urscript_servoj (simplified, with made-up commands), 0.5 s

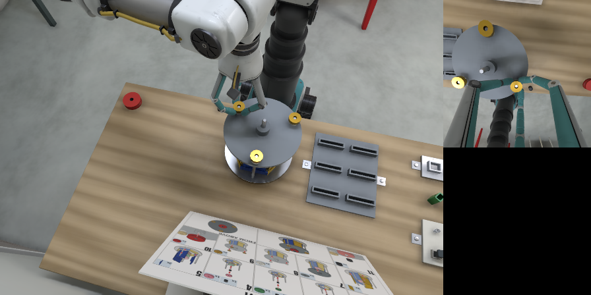R joints 96 32 -82 111 -87 98 8, 431 -35 146, 1 -1 -100, -33 -94 0, 19, tips 0 -17 199, 13 2 198, -9 16 198. Torso joints 292. Camera 782 75 738, -37 -17 -91, -35 94 -3
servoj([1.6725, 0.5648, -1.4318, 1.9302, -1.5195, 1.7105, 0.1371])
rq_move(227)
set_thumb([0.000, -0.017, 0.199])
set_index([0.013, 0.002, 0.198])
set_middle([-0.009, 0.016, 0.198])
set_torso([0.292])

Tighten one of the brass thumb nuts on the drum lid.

servoj([1.6702, 0.5655, -1.4294, 1.9313, -1.5194, 1.7108, 0.0771])
rq_move(249)
set_thumb([0.001, -0.001, 0.194])
set_index([-0.008, 0.005, 0.192])
set_middle([0.000, -0.010, 0.191])
